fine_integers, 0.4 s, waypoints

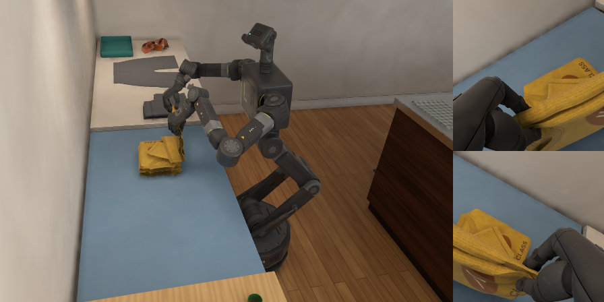R 441 -84 234, -11 21 -97, 99 -1 -12, 3, tips 15 34 126, 21 52 126, 6 53 127, -13 48 122, -28 49 109. L 442 92 226, -12 -20 -97, -99 1 12, 3, tips 15 -34 125, 21 -52 126, 9 -52 126, -13 -47 122, -27 -49 110. Base. Camera 655 1650 1153, -23 -80 -55, -97 24 6
44052,-8369,23427,-20770,-20316,-989,307,1497,3426,12575,2076,5181,12608,641,5284,12684,-1312,4814,12158,-2798,4937,10947,44176,9237,22630,20566,-20583,902,341,1545,-3371,12509,2061,-5238,12601,850,-5185,12603,-1261,-4728,12169,-2716,-4915,10958,0,0,0

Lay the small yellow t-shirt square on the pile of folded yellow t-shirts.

55672,-8510,13218,-19347,-18219,2490,0,2075,7935,10231,1881,2737,11443,506,3852,11894,-1279,4793,12196,-2790,4934,10948,55358,9130,12890,19105,-18356,-2555,0,2003,-7642,10257,1914,-2896,11422,520,-3927,11935,-1257,-4707,12159,-2708,-4912,10958,-13,21,1
